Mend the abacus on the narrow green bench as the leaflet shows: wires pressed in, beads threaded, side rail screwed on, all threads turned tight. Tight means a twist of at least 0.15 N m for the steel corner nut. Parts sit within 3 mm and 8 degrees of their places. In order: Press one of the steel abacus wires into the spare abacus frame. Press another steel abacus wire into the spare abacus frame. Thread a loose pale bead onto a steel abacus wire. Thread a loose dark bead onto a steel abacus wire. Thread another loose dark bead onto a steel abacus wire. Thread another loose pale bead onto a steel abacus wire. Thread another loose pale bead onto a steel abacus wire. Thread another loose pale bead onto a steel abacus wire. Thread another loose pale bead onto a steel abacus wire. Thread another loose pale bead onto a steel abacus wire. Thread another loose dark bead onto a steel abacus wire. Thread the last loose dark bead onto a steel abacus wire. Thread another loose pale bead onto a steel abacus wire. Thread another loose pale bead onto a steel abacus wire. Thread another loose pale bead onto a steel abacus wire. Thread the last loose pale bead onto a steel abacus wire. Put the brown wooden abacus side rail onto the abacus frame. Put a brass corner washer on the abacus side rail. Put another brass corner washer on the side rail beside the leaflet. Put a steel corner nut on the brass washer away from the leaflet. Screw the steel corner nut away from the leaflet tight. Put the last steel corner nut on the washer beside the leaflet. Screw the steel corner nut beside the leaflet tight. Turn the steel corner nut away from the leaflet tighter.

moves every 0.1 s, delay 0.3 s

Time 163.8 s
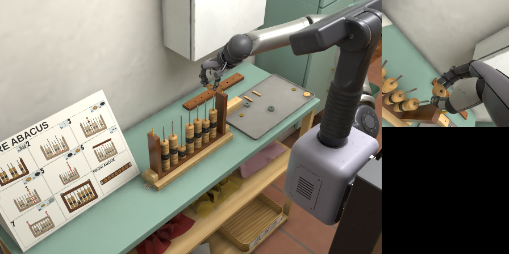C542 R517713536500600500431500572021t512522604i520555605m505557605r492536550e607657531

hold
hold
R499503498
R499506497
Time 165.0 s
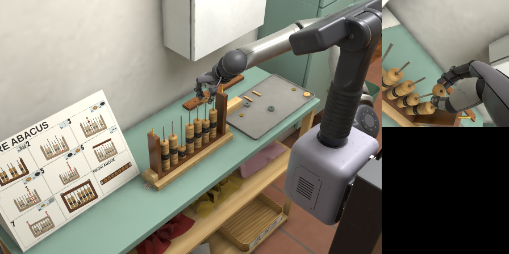C542 R515720532500600500431500572021t512522604i520555605m505557605r492536550e604658532

R499508499t500501500i500499500m500499500
Rt500499500i500501500m500501500
R500496499t500498500i500502500m500502500
R500489499t500497500i500504500m500504500
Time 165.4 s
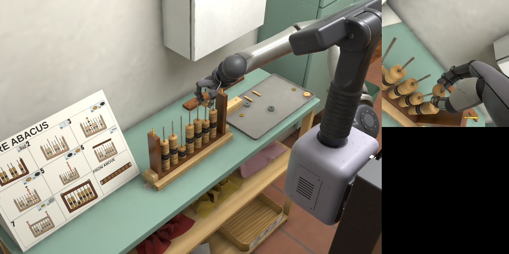C542 R515724532500600500431500572021t512522604i520555605m505557605r492536550e603659532

R502479500t500496500i500505500m500505500
R504473502m500503500r500499503e510495498
R510475508i500503500m500502500r500499504e516498500
R516482516r500499504e523503503
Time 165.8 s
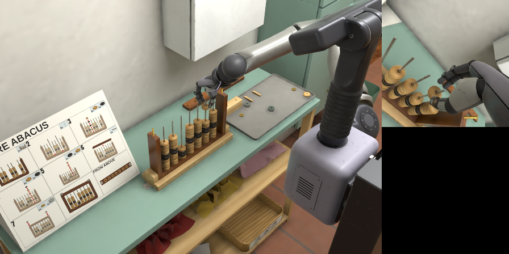C542 R515721533500600500431500572028t512519604i520559605m505560606r492536550e604658532

R526491526r500499503e532509505
R535496534e541515506
R543500540e548521506
R547503543r500500501e550524503
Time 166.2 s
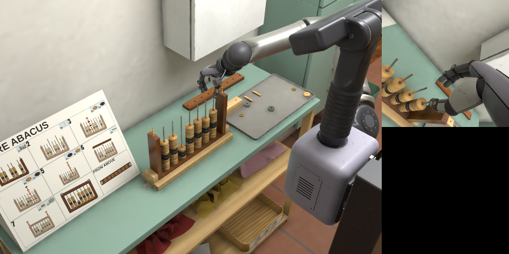C542 R520714538500600500431500572032t512517604i520562605m505562606r492534554e611659532

R549507542e549529501
R549512541e547533498
R550517538e545537496
R550521536e542539493
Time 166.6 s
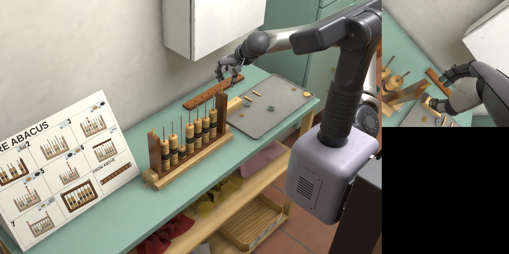C542 R537715553499600500430500572033t512517604i520562605m505562606r492534555e629667534

R550525533
R550528532
R550530531
R550530531
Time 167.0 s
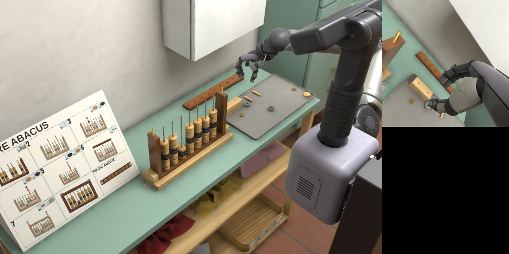C542 R555722566499600500430500572033t512517604i520562605m505562606r492534555e645681531

R550530530
R550530530
R550530530
R550530531
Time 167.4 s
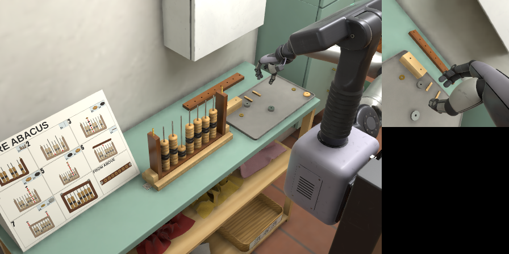C542 R573733578499600500430500572033t512517604i520562605m505562606r492534555e655695525

R550530531
R550530531
R550530531
R549529530
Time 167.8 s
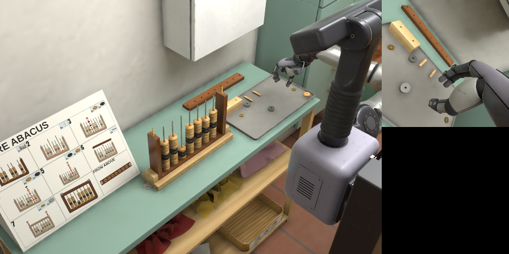C542 R592744589499600500430500572033t512517604i520562605m505562606r492534555e660704520

R545526527
R538522523
R527515517
R518510511
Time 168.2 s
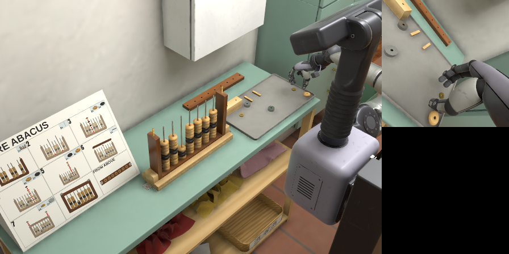C542 R609755599499600499430500572033t512517604i520562605m505562606r492534555e661706519

R509504506
hold
hold
R499499499
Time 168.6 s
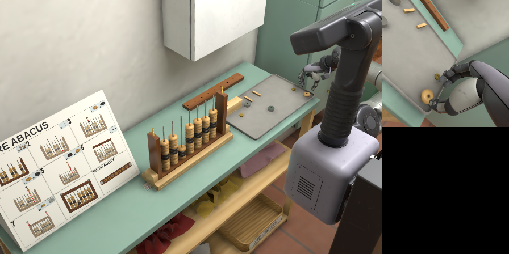C542 R617760604500600500431500572033t512517604i520562605m505562606r492534555e660704520

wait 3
R499503499
R499507499
R499511499
R499513499
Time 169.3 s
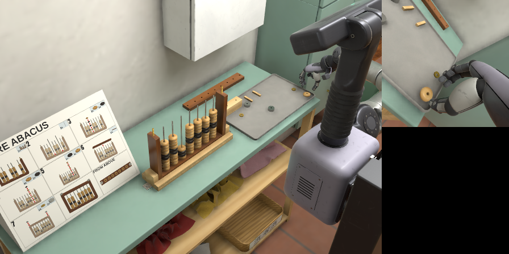C542 R618760605500600500431500572033t512517604i520562605m505562606r492534555e660704520

R499512500
R499510500
R499508499
R500506499
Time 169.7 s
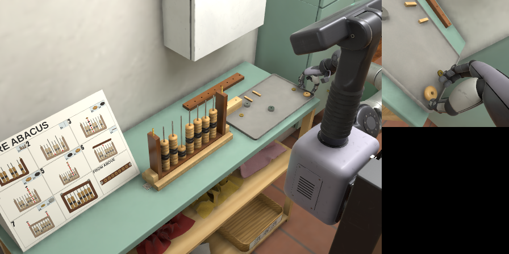C542 R617765605500600500431500572033t512517604i520562605m505562606r492534555e659703521

R500504499
R499501500
R497500500
R496500502
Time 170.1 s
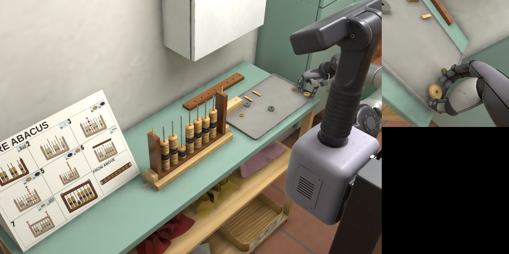C542 R617767605500600500431500572033t512517604i520562605m505562606r492534555e658702522

R494500504
R494500505t501501500
R496500503
R499501500
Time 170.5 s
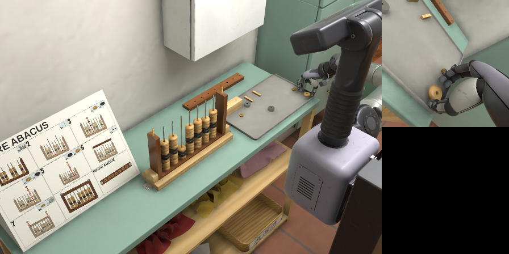C542 R616768606500600500431500572033t512516605i520562605m505562606r492534555e656699524

R500502498
R501503497
R501503497
hold
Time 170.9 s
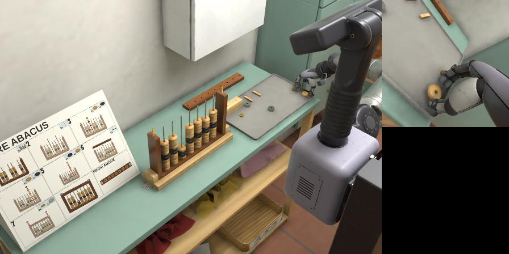C542 R616768607500600500431500572033t513516605i520562605m505562606r492534555e654696526

hold
Rt500504500i500496500m500495500
Rt500505500i500495500
Rt500505500i500495500m500494500
Rt500502500i500499500m500499500
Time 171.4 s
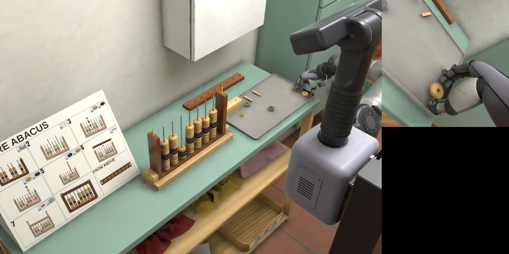C542 R616769606500600500431500572033t513517605i520562605m505563605r492534555e655697526

Rt500506499i499497500m500497499r500500499
Rt500507499m500497499r500500497
R499499499
R499494499i500496499
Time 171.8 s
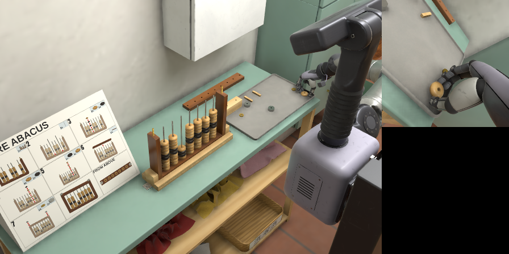C542 R616769606500600500431500572025t513520605i520557605m505557605r492534555e655697526

R498487498t501505499m500498500r500500498
R496476497i500495499r500500498
R494468495
R487465489t501504499i499496499m500499500r500501499
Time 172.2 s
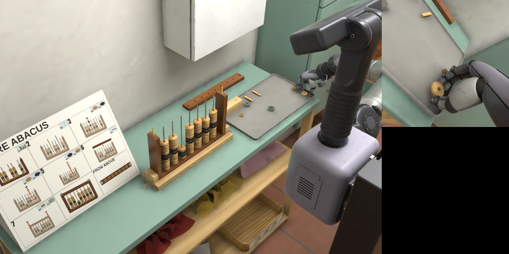C542 R616768606500600500431500572021t512523604i520557606m505555605r492534553e656698525

R478466483t501503499i499497499m501500500
R467467475t501502500r500501500
R459467470m500501500r500500501
R455466466t500503500r500500502
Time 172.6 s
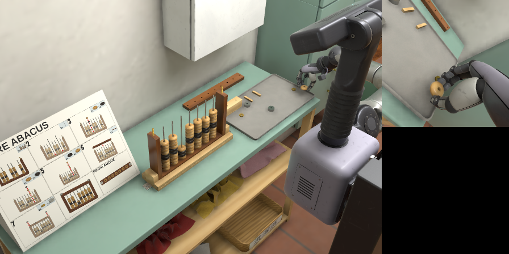C542 R613758604500600500431500572020t513522604i520557606m505554605r492534551e659704521

R453465465
R453465464
R452465464t501503499i500498500
R452466464t501502499
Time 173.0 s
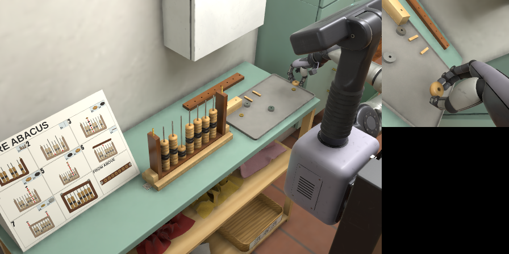C542 R599746594500600500431500572021t513522605i520556605m505555605r492535552e661705519

R452466465r500499501
R452466465
R453466465t501504500i499496499m500499500
R453465464t501506499m500498499r500500499
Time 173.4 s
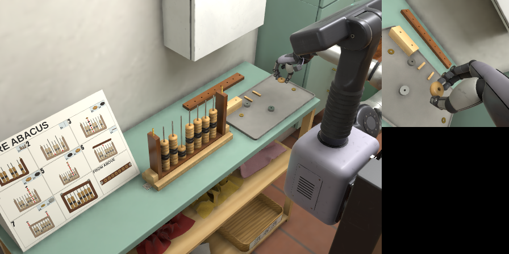C542 R582734581500600500431500572022t513522604i520557606m505555605r492535552e658699523

R453465464r500500498
R452466464i500496499
R452467464t500504499r500501498
R452467464i500497499m500500501r500501499
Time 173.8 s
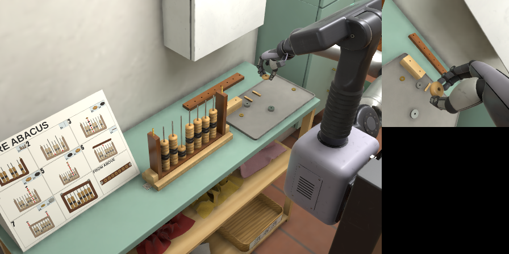C542 R565721569500600500431500572021t513522605i520557606m505554605r492534553e650686529

R451470464t500503499
R449479462r500500501e455455498
R447490461t501503500e451459496
R448503461e448468496
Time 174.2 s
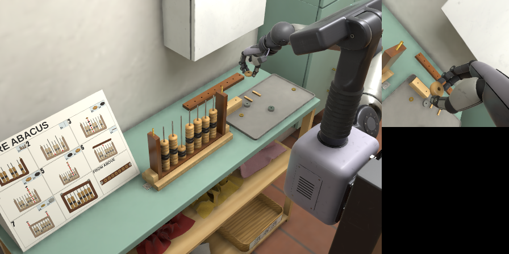C542 R548710557500600500431500572021t513522604i520557605m505554605r492535551e637670532

R449514462t501505499i499496499m500499499e447478497
R456521466t501504499m500500499e451486497
R463522472i500497500e457492497
R474518479t501503500e468497498
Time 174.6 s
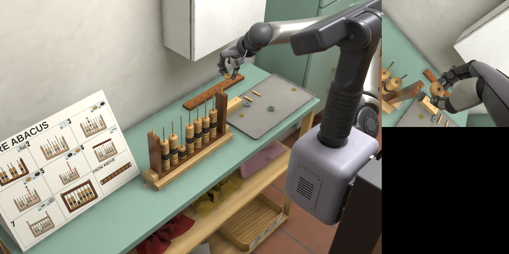C542 R529707543500600500431500572021t513522605i520557605m505554605r492535552e618657531

R483512486t501505499i500496499m500499500
R491506492
Rt500504499
Rt500503499i499497499m501500500
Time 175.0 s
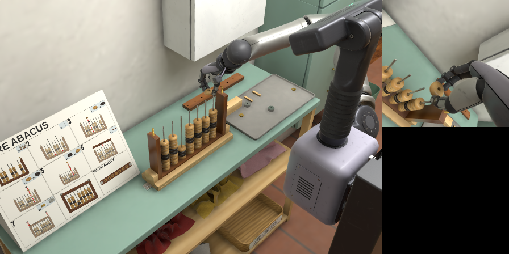C542 R516715534500600500431500572021t513522605i520557606m505554605r492535552e605655530

hold
Rt501503500m500501500r500500501
Rt501506499i499496499m499499499
R502502500r500500499
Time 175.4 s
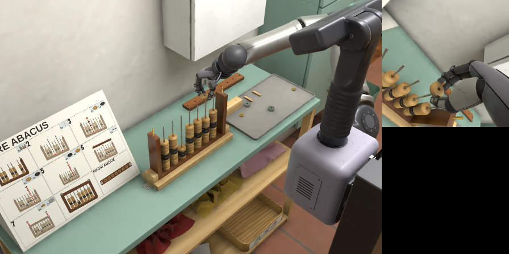C542 R515716533500600500431500572021t513522604i520556605m506554605r492535552e604655530

R504505501
R504507501m500499500
R502507501t501506499i500495499r500500499
R501508500
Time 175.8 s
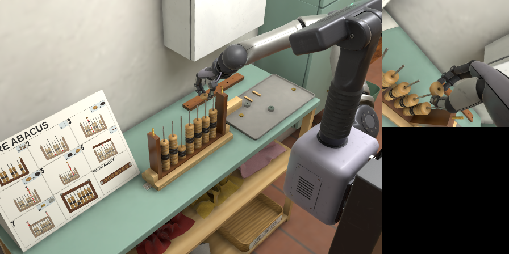C542 R515716533500600500431500572020t513522605i520556605m505554604r492535552e605655530

R500508499
R500509499
R500509499t501504499i499496499
R500510499t501503499i499497499m501500500
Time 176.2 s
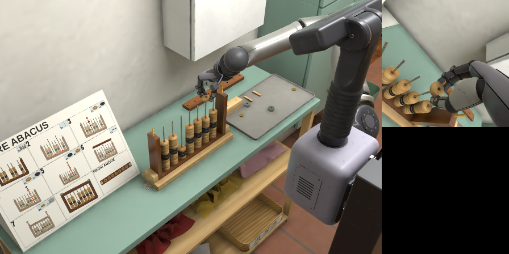C542 R516719534500600500431500572020t513522605i520556605m505554604r492535551e605656531

R499510498t500502500i499498500m500500501
R499508499t500501500i500499500m499500500
Rt500499500i500501500m499501500
R500498499t500498500i501502500m500502500
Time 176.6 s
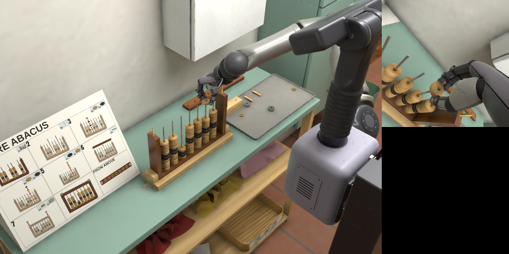C542 R516723534500600500431500572021t513522605i520556605m505554604r492535550e604657531

R500490499t500497500i500503500m500504500
R499478499t500496500i500504500m500505500
R498469501t500495500i500505500m500507500r500499502e505494496
R494463504i500504500r500499504e503493495
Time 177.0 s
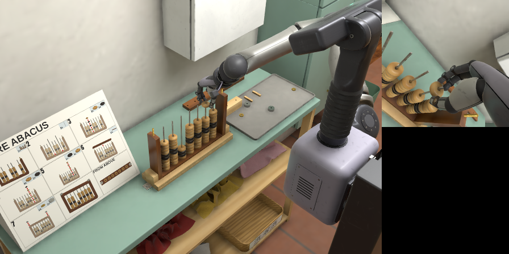C542 R516724534500600500430500572024t513520605i520558605m505555605r492535550e604657531

R491464507e499494496
R491472508m501502500r500500503e496495496
R492481506e496497497
hold
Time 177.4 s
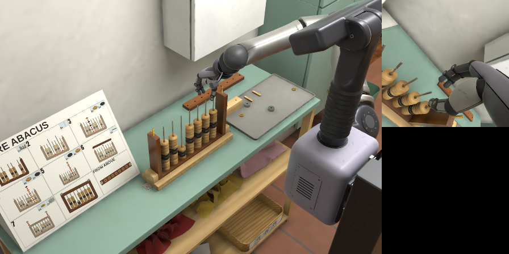C542 R515713535500600500431500572034t513516605i520563606m505562605r492534553e605654529

R498495500
hold
hold
hold
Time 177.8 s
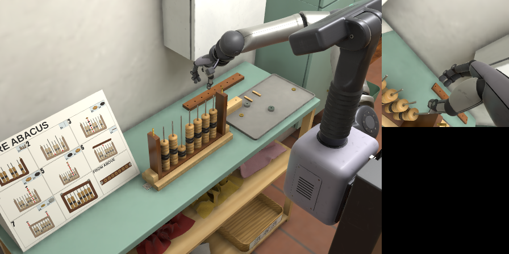C542 R513707537500600500430500572036t513515605i520564606m506563605r492534555e604653529

hold
Rt500497501i499504501m500502501r500500501
Rt500490501i499512501m499508501r499498511
Rt500481500i498517500m499517501r498509533
Rt500478498i498521498m498522500r497539546
Rm498519499r498555535
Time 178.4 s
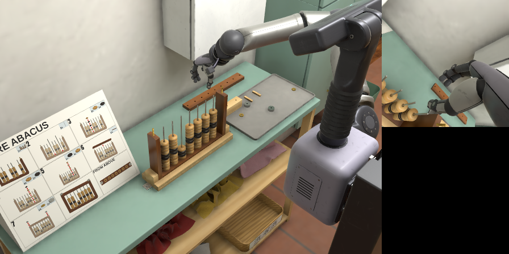C542 R513707537500600500431500572048t513509606i520571607m505568606r492532561e604653529

Rt500491498m499511499r499543516
Rr500526500
Rr500511498
B501500500
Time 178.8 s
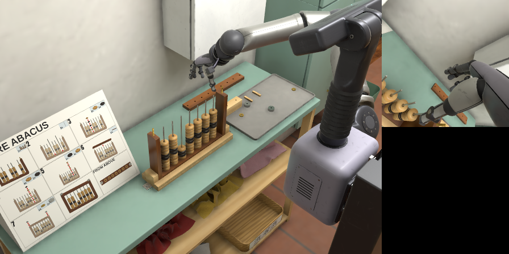C542 R513707537500600500431500572081t513491604i518589604m503589606r489579604e604653529

B509500500
B522500500
B531500500
B528500500
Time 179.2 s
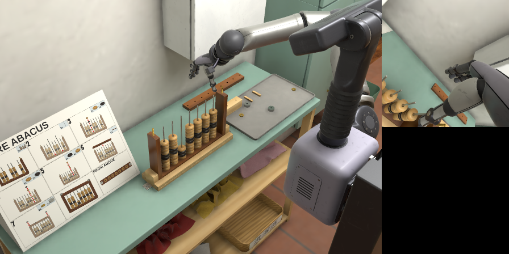C542 R512706538500600500431500572081t512490603i518588604m504590605r489590602e603653529

B515500500
hold
R505495493
hold
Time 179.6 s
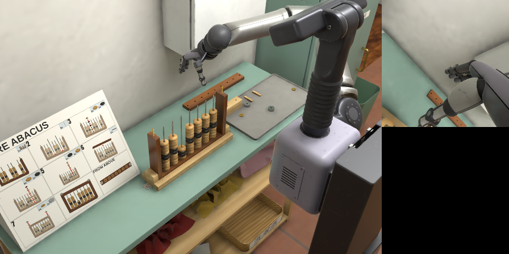C542 R503708547500600499431501572081t512490603i518588604m504590605r489590602e596653537

hold
hold
hold
hold
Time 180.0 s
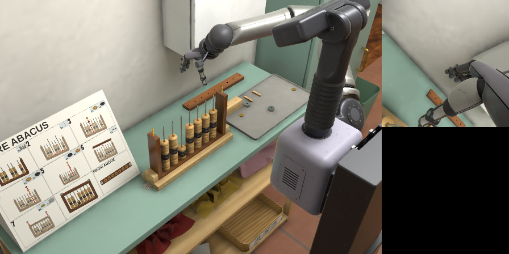C542 R505707545500600500431500572081t512490603i518588604m504590605r489590602e596653537

R500498498t500503501i500497501m500497500r500496500
R500498499t500511501i500488501m500488500r500488500
Rt500511501i500488501r500488500
R500498499t500512501i500490500m500489500r500488500
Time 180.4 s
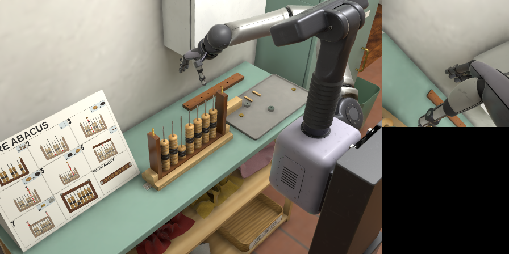C542 R505707545500600500431500572081t513490603i518588605m504589605r489589602e596653537

Rt500502501i500502500m500501500r500496500
Rt500506500i500499500m500499500r500496500
Rt500498500i500502500
Rt500503500i500497500m500497500
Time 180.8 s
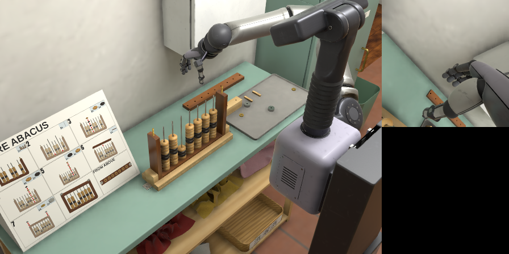C542 R505706545500600500431500572062t513502605i518576606m504577606r489576602e596653537

Rt500502500
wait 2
Ri500499500m500499500
Rt500501500
Rt500496499i500503499m500500499
Rt500501500i500501500m500499500
Rt500499500i500500499m500498500
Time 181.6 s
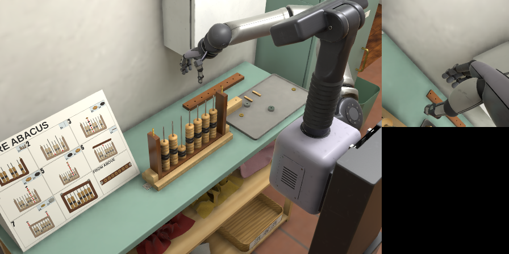C542 R505706545500600500431500572056t513506605i518574606m504575606r489574602e596653537

R501500498t500505500i500497500
R506500495t501515499i500491500m500495500
R514500490t500500499i500498500m500499500
R525500484i500501500m500501500
R535502482t499491500
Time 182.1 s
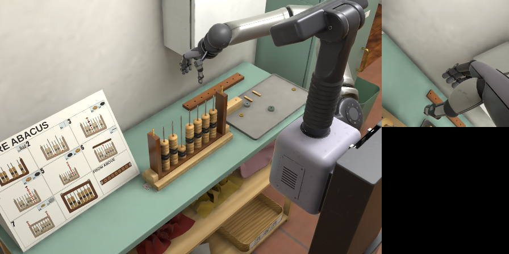C542 R505707545500600500431500572054t513507605i518574605m504574605r489574602e597653537

R543504486499500499500e539507503
R546508496t500498500e544515505
R546510509e547523506
R545514522e548530506
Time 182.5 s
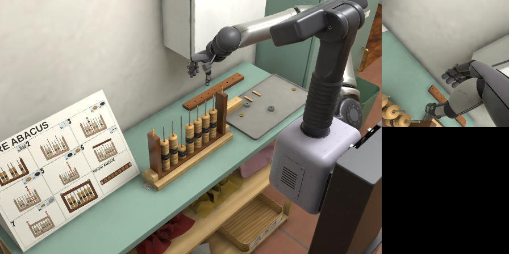C542 R514707540500600500431500572055t513506604i518573605m504574605r489574602e607653537

R542519534e546536505
R538525541499501499500e540539504
R531532544e531539503
R524539544500501498500e523534503
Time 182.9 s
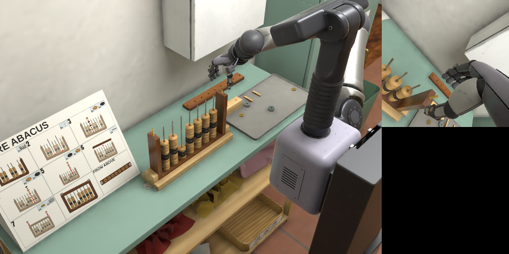C542 R531711545500600499431501572056t512505604i518574605m504574605r489574602e625663539

R517545543e512529504
R511548542500500499500
R507549542500500499500
R503548543
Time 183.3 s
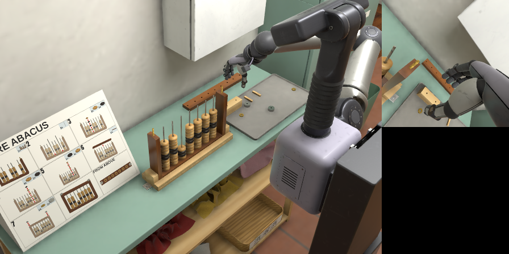C542 R542723560501600498431502573056t512505604i518574605m504574605r489574602e634676540

R497545545
R491542547500501500500
R484538549
R477534550500500500500
